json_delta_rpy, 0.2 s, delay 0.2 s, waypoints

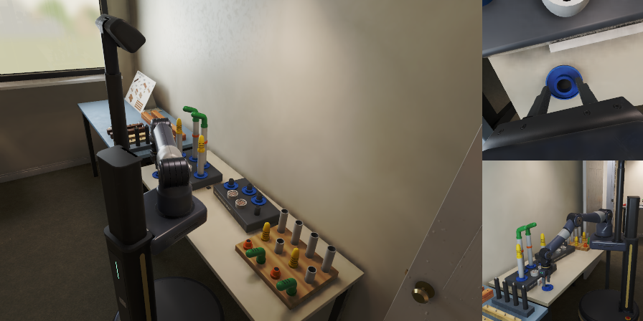R 404 556 44, 5 -1 -100, -16 -99 1, 52. Base. Camera -616 -822 1085, 70 52 -49, 63 -77 8

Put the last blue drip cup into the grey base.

{"arm": {"position": {"x": -7.9, "y": -0.5, "z": -4.2}, "rotation": {"roll": 0.1, "pitch": -0.1, "yaw": 0.0}, "grip": 0.51}, "base": {"forward": -0.7, "left": -0.3, "turn_left": 0.0}}
